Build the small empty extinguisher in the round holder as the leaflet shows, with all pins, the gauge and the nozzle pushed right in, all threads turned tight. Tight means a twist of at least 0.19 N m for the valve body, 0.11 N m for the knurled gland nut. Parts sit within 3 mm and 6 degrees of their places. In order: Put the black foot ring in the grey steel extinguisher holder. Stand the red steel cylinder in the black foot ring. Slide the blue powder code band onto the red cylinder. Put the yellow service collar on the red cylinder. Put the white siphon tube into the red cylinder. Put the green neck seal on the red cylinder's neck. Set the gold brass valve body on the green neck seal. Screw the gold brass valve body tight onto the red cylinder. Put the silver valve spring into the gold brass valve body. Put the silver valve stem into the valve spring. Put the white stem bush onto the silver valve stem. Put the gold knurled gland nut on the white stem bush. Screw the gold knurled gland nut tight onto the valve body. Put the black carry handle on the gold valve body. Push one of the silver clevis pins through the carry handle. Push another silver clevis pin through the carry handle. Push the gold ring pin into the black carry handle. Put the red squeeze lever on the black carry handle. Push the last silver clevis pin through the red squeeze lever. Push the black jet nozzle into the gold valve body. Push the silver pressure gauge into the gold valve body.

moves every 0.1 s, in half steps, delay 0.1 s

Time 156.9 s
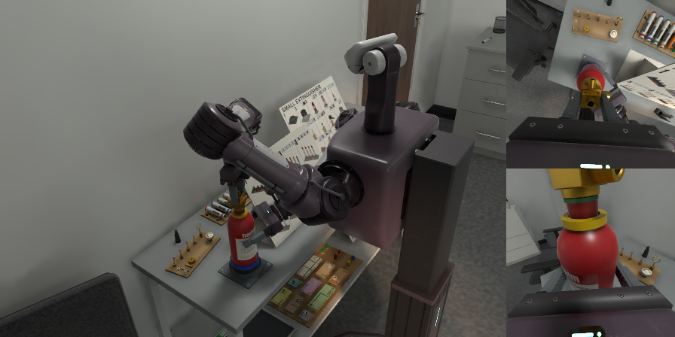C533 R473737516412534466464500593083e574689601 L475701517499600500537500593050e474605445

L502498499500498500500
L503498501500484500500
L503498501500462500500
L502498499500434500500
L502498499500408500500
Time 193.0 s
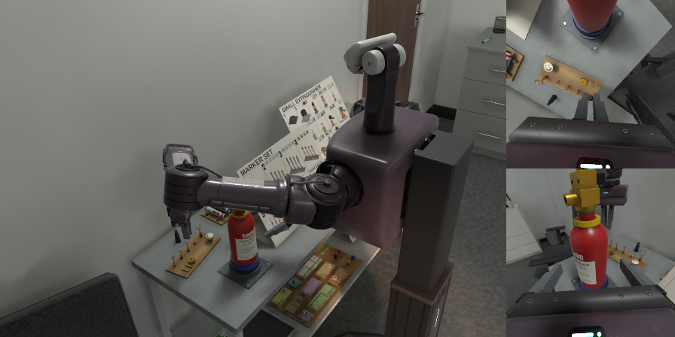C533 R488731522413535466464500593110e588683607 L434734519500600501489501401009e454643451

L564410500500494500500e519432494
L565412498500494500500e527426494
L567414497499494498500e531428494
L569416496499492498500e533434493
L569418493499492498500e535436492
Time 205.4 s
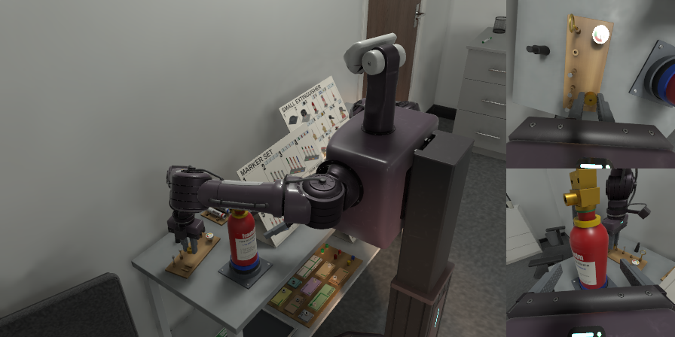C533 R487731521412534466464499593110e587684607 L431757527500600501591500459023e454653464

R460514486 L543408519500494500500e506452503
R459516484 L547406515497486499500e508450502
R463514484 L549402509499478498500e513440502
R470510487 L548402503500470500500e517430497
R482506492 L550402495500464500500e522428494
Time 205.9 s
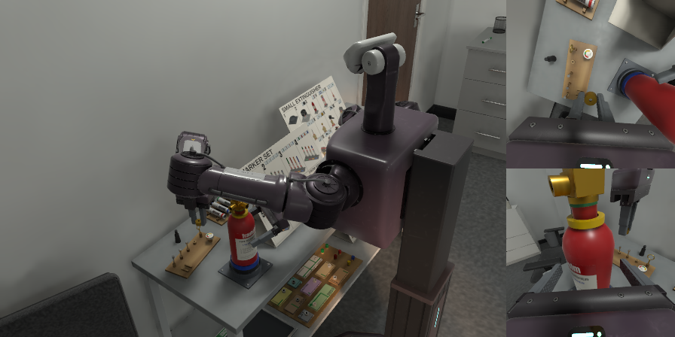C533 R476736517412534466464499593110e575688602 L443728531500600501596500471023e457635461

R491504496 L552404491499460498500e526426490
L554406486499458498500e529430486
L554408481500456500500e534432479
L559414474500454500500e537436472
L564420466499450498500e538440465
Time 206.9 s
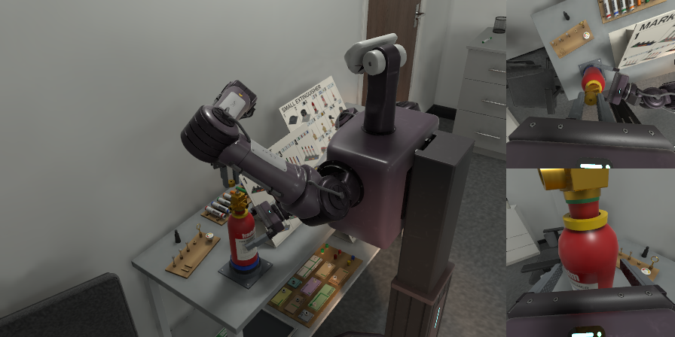C533 R474736516412534466464499593110e574689601 L474689518499600500584501554023e473607443

L512500493
L507500496500498500500
hold
hold
hold
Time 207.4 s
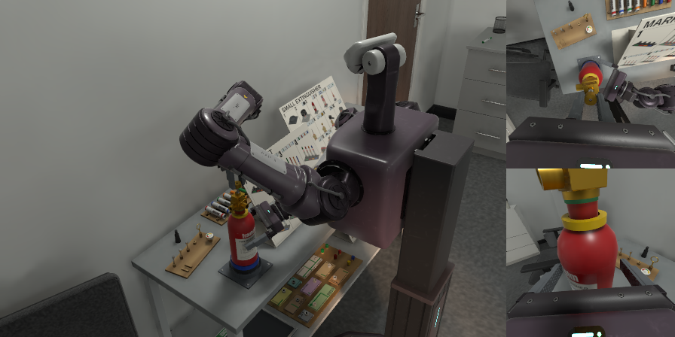C533 R473736516412534466464499593110e574689601 L476689517500600500581500559023e472607442

hold
R502500499500500500467 L501500502
L501502502
L502506499
L502510499
L502510499503498501500
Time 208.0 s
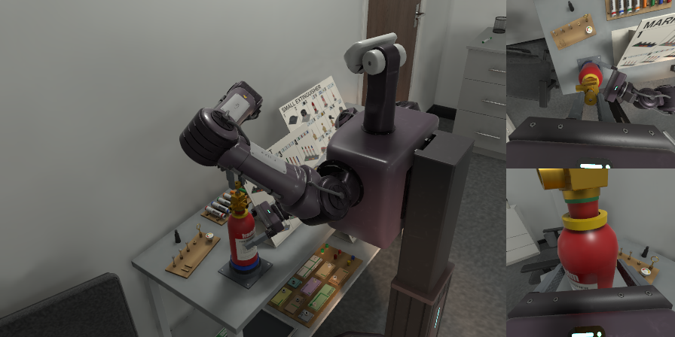C533 R473737516412534466464500593092e574689601 L476690517500600500581500559023e472607442

L503508501
L503504501
R502498499500500500494 L502502499
L502502499
hold
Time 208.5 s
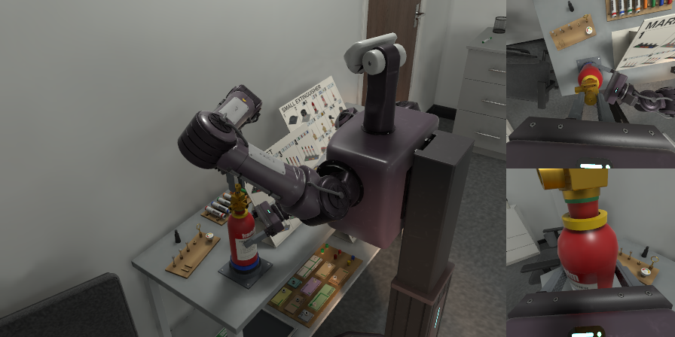C533 R473737516412534466464500593083e574689601 L475692517500600501580500560023e471609442

hold
hold
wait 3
L502500499
L502502499
L502506499
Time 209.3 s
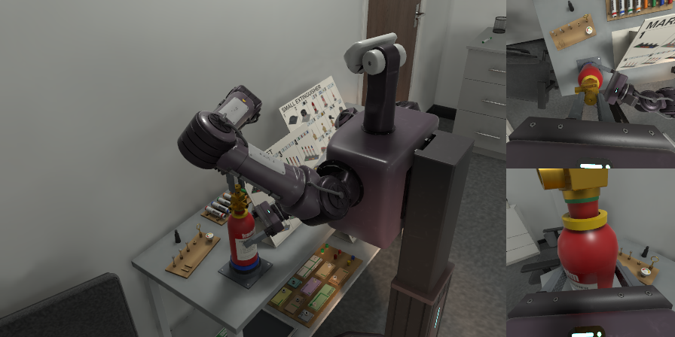C533 R473737516412534466464500593083e574689601 L475692517499600501580500559023e471609442

L503508498
L503508498
L502508499
L502508499
L503506501
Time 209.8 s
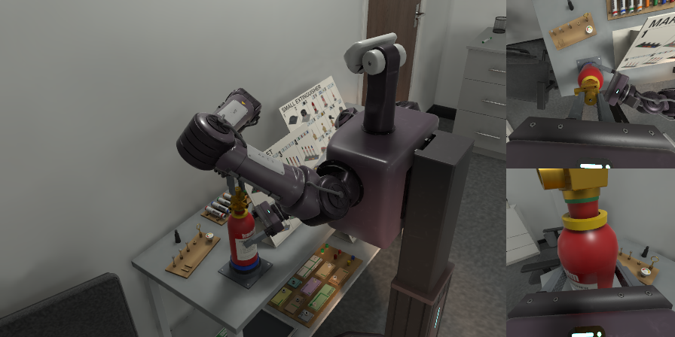C533 R473737516412534466464500593083e574689601 L475695517500600501580500560023e470610442

L503502501
hold
hold
L502500499500524500500
L502500499500550500500e505494502
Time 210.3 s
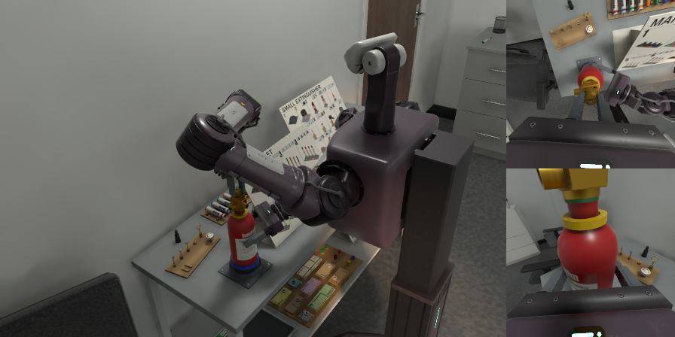C533 R473737516412534466464500593083e574689601 L475696517500600501585500553023e470610443

L502500499500576500500
L502500499500598500500e511488503
L502500499500606500500
L502500499500606500500e512486505
L502500499500608500500e503494505
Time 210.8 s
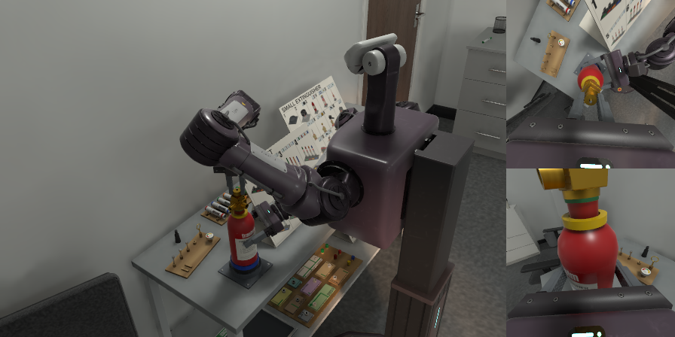C533 R473737516412534466464500593083e574689601 L475696517501600501595499468023e473607443

L502500499500608500500
L502500499500608500500
L502500499500608500500
L502500499500608500500e493504508
L502500499500608500500
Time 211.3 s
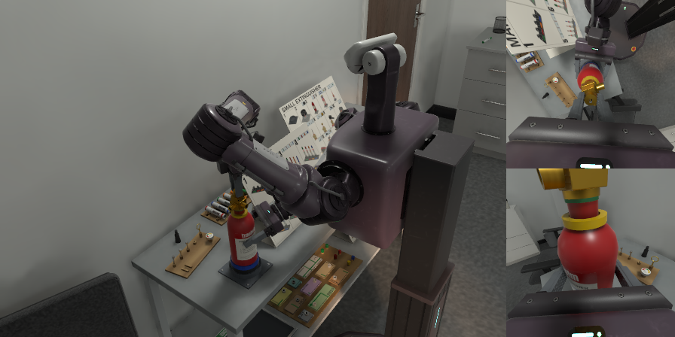C533 R473737516412534466464500593083e574689601 L475696517502600500522499402023e473606444

L502500499500608500500
L503500501500608500500e499502510
L503500501500608500500
L502500499500606500500
R503498498 L502500499500608500500e498500505
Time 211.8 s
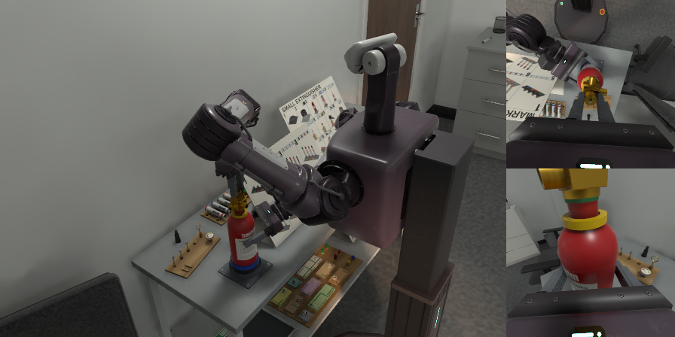C533 R473737516412534466464500593083e574689601 L475696517501600498428500431023e474605445

L503500501501608502500
L501500502500608500500
L503500501500608500500e498502504
L503500501502608499500
L502500499502608499500
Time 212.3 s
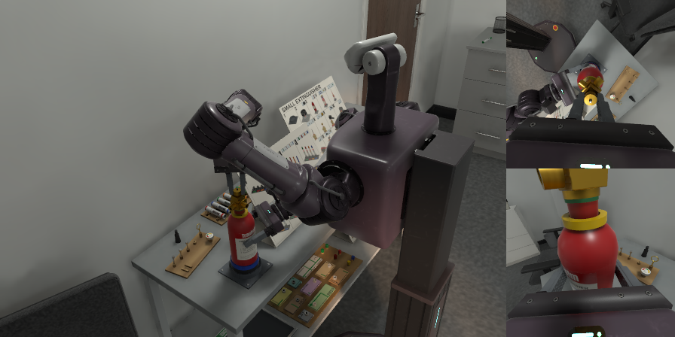C533 R473737516412534466464500593083e574689601 L475696517500600498403500526023e474605445

L502500499501608502500e497504502
L503500501501608502500
L503500501500608500500e494504501
L503500501500608500500
L502500499500608500500
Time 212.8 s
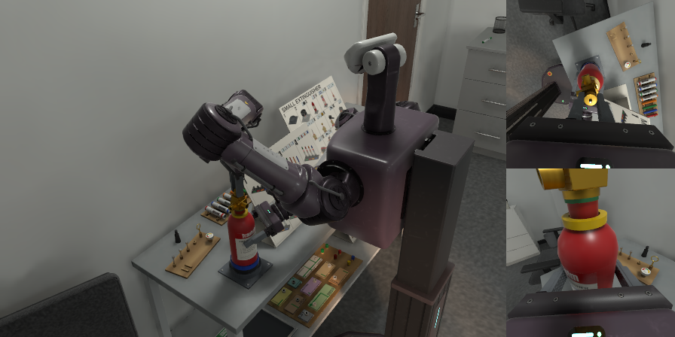C533 R473737516412534466464500593083e574689601 L475696517499600500473500596023e474605444

L502500499500604500500
L502500499500584500500
L503500501500560500500e530472504
L503500501500532500500e533468506
L503498498500512500500
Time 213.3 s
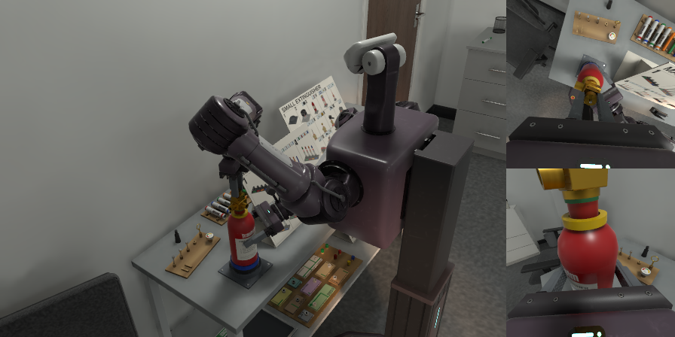C533 R473737516412534466464500593083e574689601 L476696517499600501539500592023e479600444

hold
hold
L502500499500498500513
hold
hold
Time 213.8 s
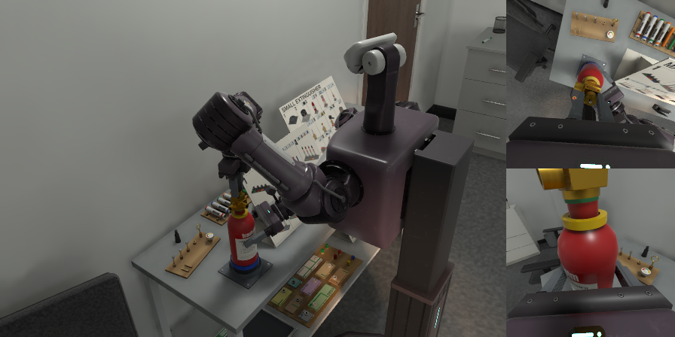C533 R473737516412534466464500593083e574689601 L475696517499600501540500592023e479600444

hold
hold
L502498499
L502498499500496500500
L503498501500478500500e483514503
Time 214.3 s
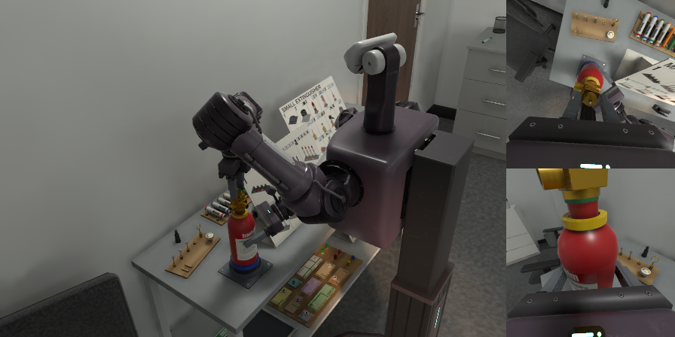C533 R473737516412534466464500593083e574689601 L475696517499600501539500592036e479600444

L503498501500452500500e465532504
L502500499500424500500e464536505
L502500499500402500500
L503498498499392503500
L503498498498390501500e492508509
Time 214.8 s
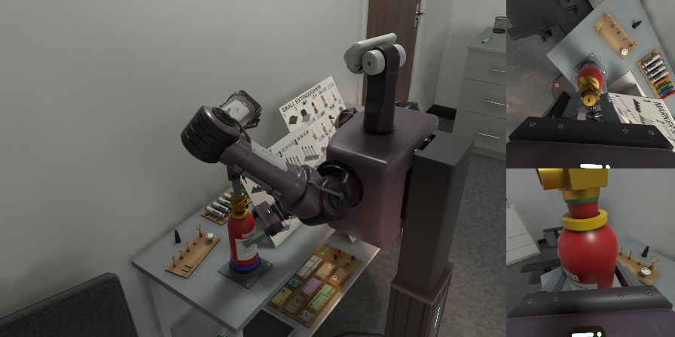C533 R473737516412534466464500593083e574689601 L475696517499600500465500594036e472607444

L502498499500390500500e495504507
L502498499500390500500
L503500501500390500500
L502500499500390500500e491512508
L502498499501390502500
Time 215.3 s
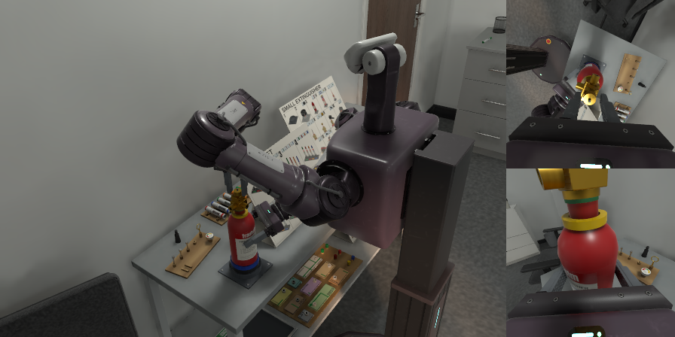C533 R473737516412534466464500593083e574689601 L475696517500600499401500517036e470610445

L503498498501390502500e504496502
L503500498500390500500
L502498499500390500500e496506505
L502498499500392500500e498504504
L502498499500390500500
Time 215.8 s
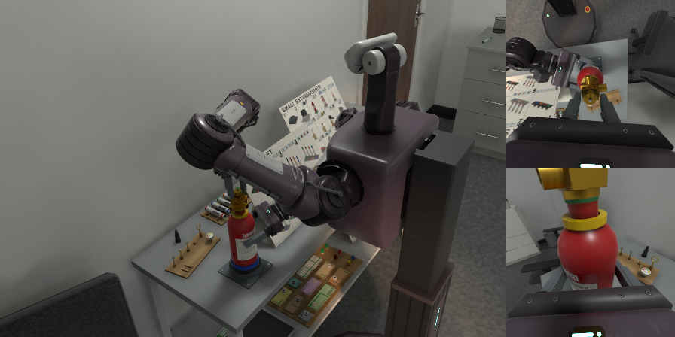C533 R473737516412534466464500593083e574689601 L475696517501600499436500423036e469611444

L503498498500390500500e503496501
L503500498500390500500e505492502
L504498500498390501500
L503498501500390500500e498504501
L502500499500390500500e503496498
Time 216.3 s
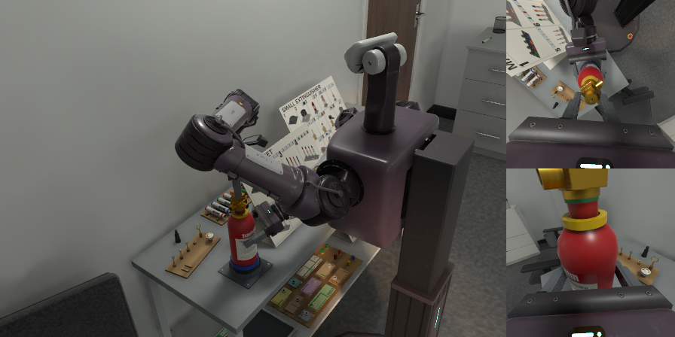C533 R473737516412534466464500593083e574689601 L475696517502600500525499403036e469611444

L503498498500394500500
L503498498500414500500
L502500499500438500500e496506505
L502500499500468500500
L503498498500490500500
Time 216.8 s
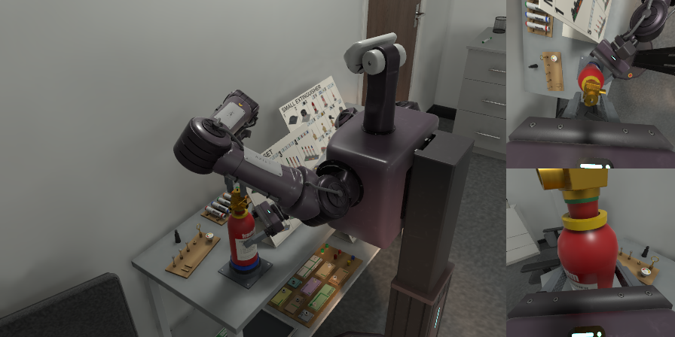C533 R473737516412534466464500593083e574689601 L475696517501600501587500451036e468612443

hold
hold
L503500501500502500479
hold
hold
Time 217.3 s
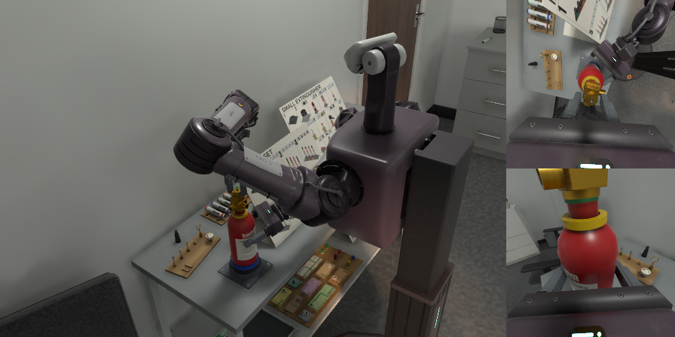C533 R473737516412534466464500593083e574689601 L475696517501600501587499451036e468612443

L503498498
hold
hold
L502498499500504500500
L502498499500522500500
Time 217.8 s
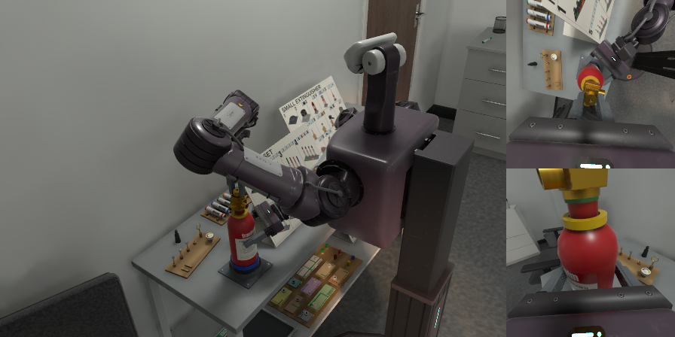C533 R473737516412534466464500593083e574689601 L475696517501600501587499450023e468612442

L502498499500546500500
L503498501500576500500
L503498501500598500500e512484509
L502498499501606502500
L502498499501608502500
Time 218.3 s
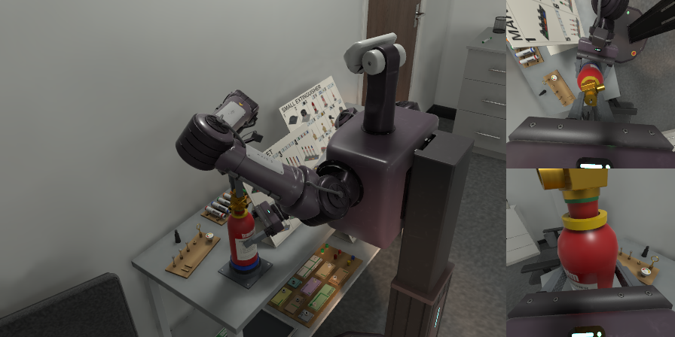C533 R473737516412534466464500593083e574689601 L475696517502600500539499408023e470610443

L502498499500608500500e515482510
L501498502500608500500
L503498501501608502500
L503498501501608502500e502496508
L502498499500610500500
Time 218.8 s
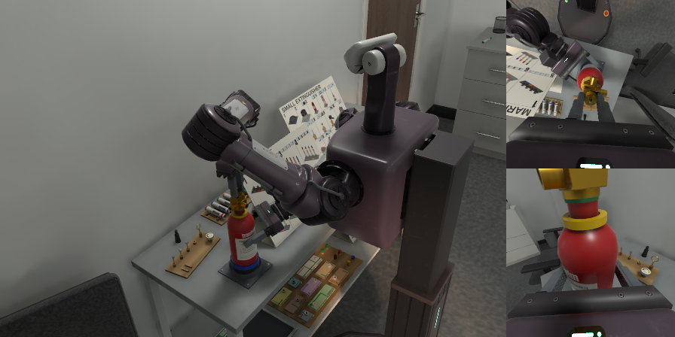C533 R473737516412534466464500593083e574689601 L475696517501600498433499425023e473606445

L502498499500610500500
L503498501502608499500e498502505
L503498501502608499500
L503498501501608502500
L503498501501608502500e498502504
